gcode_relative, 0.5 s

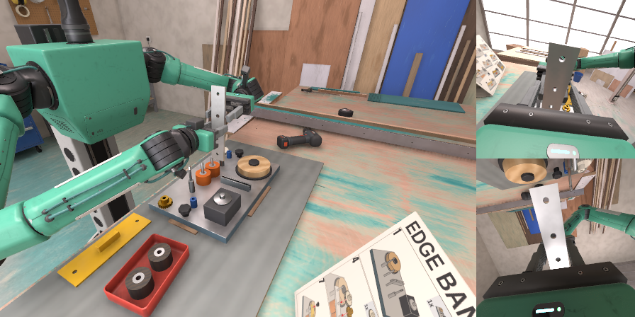R 538 28 1052, 0 99 -11, -100 0 0, 43. L 537 48 1081, -1 -99 -11, -100 1 0, 60. Base. Camera 891 -487 1317, -41 75 -51, 88 48 -1

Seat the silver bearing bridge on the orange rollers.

T1 G91 G1 X-0.4 Y-0.5 Z-0.2 A-0.4 B0.1 C0.1 S33.5
T2 G91 G1 X-0.2 Y22.1 Z2.4 A1.0 B0.3 C0.0 S59.8
